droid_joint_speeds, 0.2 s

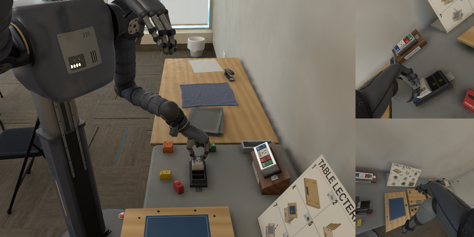R joints 128 12 -84 115 -87 96 -76, 370 48 1310, 0 0 -100, 100 0 0, 96, tips 15 -12 123, 21 106 124, 4 106 125, -13 107 122, -28 104 102. L joints -22 11 -9 120 -23 -72 54, 361 265 818, 1 0 -100, -80 -60 0, 14, tips 15 -32 124, 23 -61 126, 6 -61 125, -10 -40 66, -21 -39 60. Torso joints 810. Base. Camera 869 -493 1517, -54 68 -50, 79 61 -2

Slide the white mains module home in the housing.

[0.00, -0.01, -0.01, -0.01, 0.00, 0.00, -0.01, 0.00, 0.000, 0.000, 0.000, 0.000, 0.000, 0.000, 0.000, 0.000, 0.000, 0.000, 0.000, 0.000, 0.000, 0.000, 0.000, 0.01, 0.00, 0.01, -0.01, 0.01, 0.00, 0.00, 0.85, 0.000, 0.000, 0.000, 0.000, 0.000, 0.000, 0.000, 0.000, 0.000, 0.000, 0.000, 0.000, 0.000, 0.000, 0.000, 0.000, 0.000, 0.000, 0.00]
